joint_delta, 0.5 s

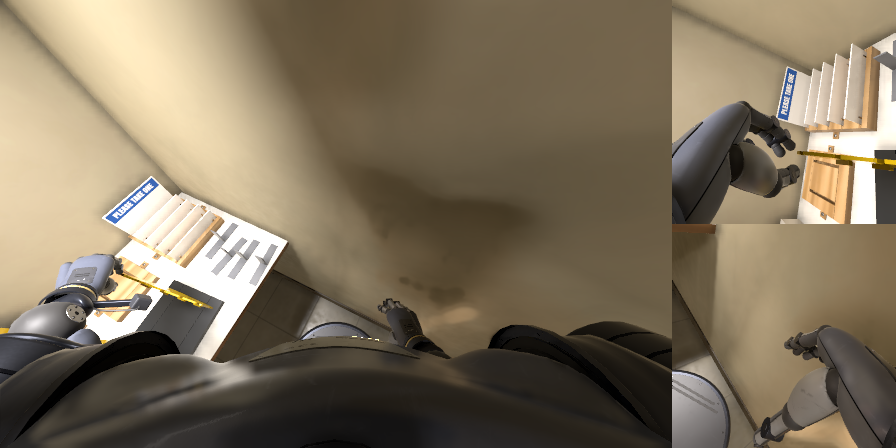R joints -57 12 -15 132 -12 -39 21, 174 -142 899, -6 12 -99, 100 8 -5, 96, tips 15 -12 123, 21 106 124, 4 106 125, -13 107 122, -28 104 102. L joints -28 3 51 135 25 -61 -29, 280 528 1057, 10 46 -88, -96 -19 -21, 16, tips 15 -31 124, 23 -62 126, 6 -62 125, -10 -40 65, -22 -39 59. Torso joints 890. Base. Camera 117 -1 1585, 50 -1 -87, -2 -100 0

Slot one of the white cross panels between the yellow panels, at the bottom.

R500500500500500499500500i500500500r500500500 L636565324379230435853500t500500500i500499500m500500500r500500500l500500500 B500500500
